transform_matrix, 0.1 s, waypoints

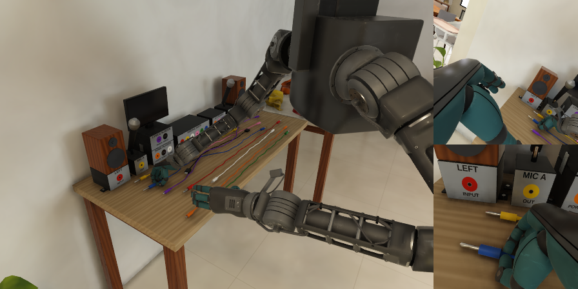R 550 -314 -4, 38 28 -88, 58 -82 -1, 0, tips 18 36 106, 19 53 107, 6 43 71, -10 40 63. L 348 100 247, 9 -89 -44, -99 -2 -15, 96, tips 15 12 123, 21 -106 124, 4 -106 125, -13 -107 122. Base. Camera 447 744 726, -14 -88 -46, -99 16 -1
right matrix: 0.723 0.578 0.378 0.550 0.509 -0.816 0.275 -0.314 0.468 -0.007 -0.884 -0.004; gripper: 0.000; thumb: 0.018 0.036 0.106; index: 0.019 0.053 0.107; middle: 0.006 0.043 0.071; ring: -0.010 0.040 0.063
left matrix: -0.129 -0.988 0.086 0.348 -0.451 -0.019 -0.892 0.100 0.883 -0.154 -0.443 0.247; gripper: 0.096; thumb: 0.015 0.012 0.123; index: 0.021 -0.106 0.124; middle: 0.004 -0.106 0.125; ring: -0.013 -0.107 0.122
base: 0.000 0.000 0.000

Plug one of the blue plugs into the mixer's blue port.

right matrix: 0.723 0.579 0.378 0.549 0.509 -0.816 0.275 -0.314 0.467 -0.006 -0.884 -0.002; thumb: 0.018 0.040 0.104; index: 0.020 0.049 0.105; middle: 0.006 0.043 0.069; ring: -0.010 0.040 0.061
left matrix: -0.128 -0.988 0.086 0.348 -0.451 -0.019 -0.893 0.100 0.883 -0.153 -0.443 0.247
